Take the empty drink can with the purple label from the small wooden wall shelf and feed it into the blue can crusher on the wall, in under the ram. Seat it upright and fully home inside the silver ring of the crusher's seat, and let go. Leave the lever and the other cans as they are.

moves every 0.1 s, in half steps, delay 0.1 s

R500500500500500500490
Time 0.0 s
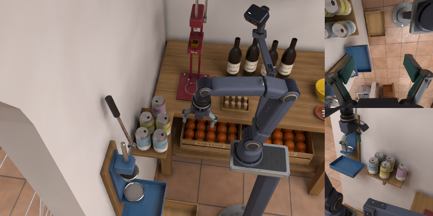C551 R524774447496600507597506478096e600729446

R498506510500504502500
R493518525498512508500
R487532546495522513500
R481544565492532519500
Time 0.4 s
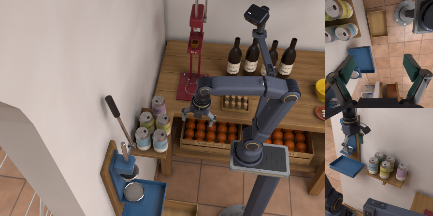C551 R522778453491599505594510469089e601729446

R478552577489538522500
R477554583489538524500
R475554585487538524500
R475556585485540524500
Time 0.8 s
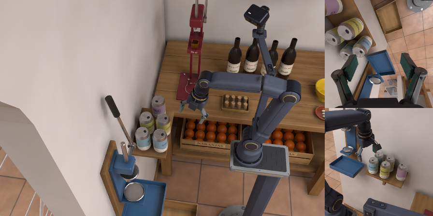C551 R517790471475597500579520442086e601729445

R477556585483540523500
R477556585483540523500
R475556585481538523500
R475556585479536522500
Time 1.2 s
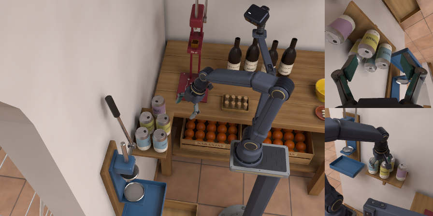C551 R511802489459591496554521419086e592728449

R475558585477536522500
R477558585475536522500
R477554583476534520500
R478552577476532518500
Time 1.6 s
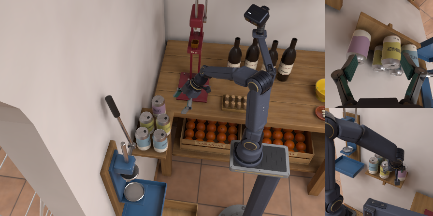C551 R506815508444583492528510405086e572728459

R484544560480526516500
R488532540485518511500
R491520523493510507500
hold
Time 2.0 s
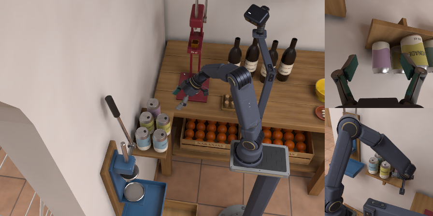C551 R503823517436577491514500401086e560732468

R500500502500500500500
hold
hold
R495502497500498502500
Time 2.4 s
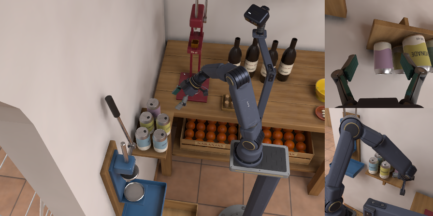C551 R503823517436577491514500401086e560733468

R485506495499492506500
R473510494496486509500
R461512492495482513500
R451516490494480517500
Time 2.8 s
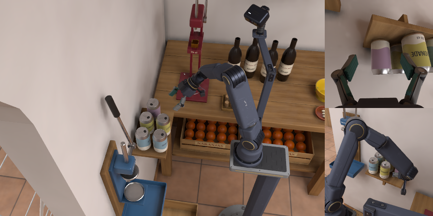C551 R497825516433572483523499403086e555735472

R443520489494478519500
R437522487494478519500
R432524484494478519500
R438522483497484516500
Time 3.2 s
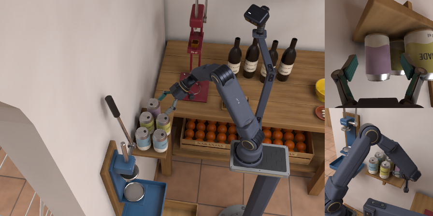C551 R483829513428561468540499408086e546744481

R453518482498492510472
R466514485499496504500
R476510489
R485506493
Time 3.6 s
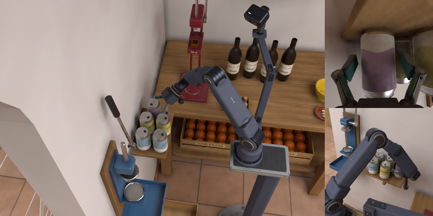C551 R475833510427557464544500410086e541747483

hold
hold
hold
hold
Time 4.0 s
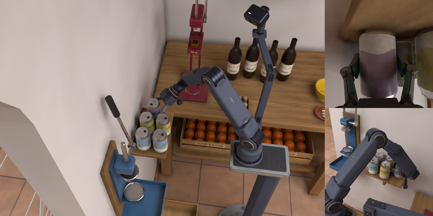C551 R474833509427557464544500410064e541748483

hold
hold
R500484500
R500466500
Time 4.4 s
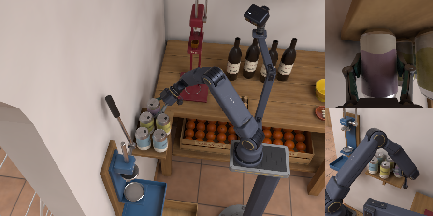C551 R474832509426557464544500410063e541747483

R500444500
R500428500
R500418500
R500414500
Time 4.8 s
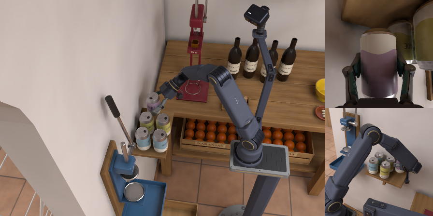C551 R474817509427558464544500410063e547741477

R500418500
R500430500
R500448500
R500466500
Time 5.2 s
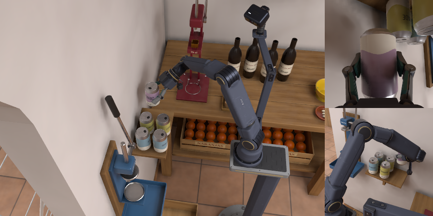C551 R475801510427558464544500410063e553737473

R500484500
hold
hold
hold
R500500480
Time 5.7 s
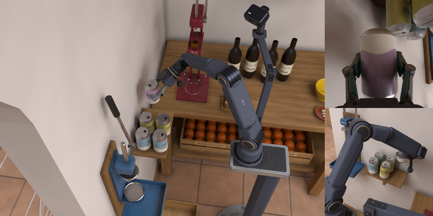C551 R475799510426557464544500410063e553736473

R498498459500502500500
R498498436500506498500
R498496418500508498500
R499496406503512496500
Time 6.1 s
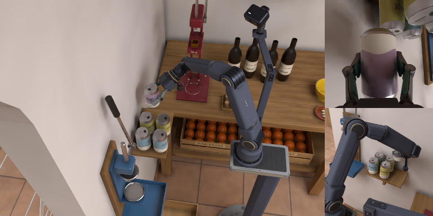C551 R474799499426558466541500409063e560732465

R499496402501518496500
R498498400501522496500
R497498402501524496500
R495500403500524498500
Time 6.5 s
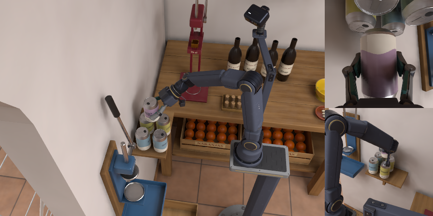C551 R474798477423560478527500404063e575728454

R493504403500526498500
R493508403500528500500
R493510405500528502500
R490514408500526502500
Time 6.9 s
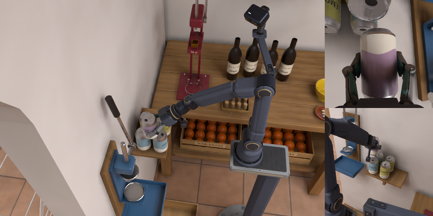C551 R473800455420560495507500400063e582727450

R488516410501522504500
R486518407501520504500
R484520407499518504500
R483526413499512504500
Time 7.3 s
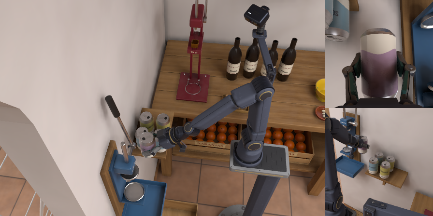C551 R470804434419559509489500401063e573728447

R483526423499508504500e443512468
R485520442
R489514461
R495508483500500500500
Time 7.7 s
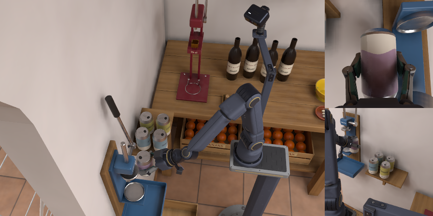C551 R467809419419557513484500401063e563730441

R499502494
hold
hold
R491502486
